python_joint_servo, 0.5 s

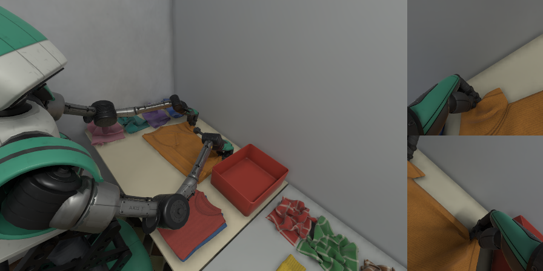R joints 52 20 -40 72 23 -61 26, 673 -140 14, 5 1 -100, 99 9 5, 0, tips 14 64 113, 21 47 122, 4 50 123, -12 49 122, -27 51 109. L joints 60 7 -32 50 11 -58 29, 726 144 15, 5 0 -100, -99 -10 -5, 0, tips 13 -64 115, 21 -47 124, 3 -46 124, -13 -47 122, -28 -48 110. Torso joints 229. Base. Camera 110 -562 707, 55 54 -63, 74 -67 8
right.servo_j([0.905, 0.345, -0.693, 1.248, 0.405, -1.070, 0.446])
right.gripper.move(0.000)
right.move_thumb(0.014, 0.064, 0.113)
right.move_index(0.021, 0.047, 0.122)
right.move_middle(0.004, 0.050, 0.123)
right.move_ring(-0.012, 0.049, 0.122)
right.move_little(-0.027, 0.051, 0.109)
left.servo_j([1.042, 0.127, -0.566, 0.870, 0.196, -1.017, 0.510])
left.gripper.move(0.000)
left.move_thumb(0.013, -0.064, 0.115)
left.move_index(0.021, -0.047, 0.124)
left.move_middle(0.003, -0.046, 0.124)
left.move_ring(-0.013, -0.047, 0.122)
left.move_little(-0.028, -0.048, 0.110)
torso.move(0.229)
base.move(0.000, 0.000, 0.000)

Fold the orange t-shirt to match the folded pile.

right.servo_j([0.921, 0.330, -0.695, 1.210, 0.411, -1.064, 0.433])
right.move_thumb(0.015, 0.044, 0.122)
right.move_index(0.021, 0.053, 0.124)
right.move_middle(0.004, 0.054, 0.124)
right.move_ring(-0.012, 0.056, 0.122)
right.move_little(-0.029, 0.057, 0.109)
left.servo_j([1.068, 0.110, -0.567, 0.812, 0.200, -0.999, 0.499])
left.move_thumb(0.015, -0.047, 0.122)
left.move_index(0.021, -0.049, 0.124)
left.move_middle(0.004, -0.050, 0.124)
left.move_ring(-0.013, -0.053, 0.122)
left.move_little(-0.028, -0.054, 0.110)
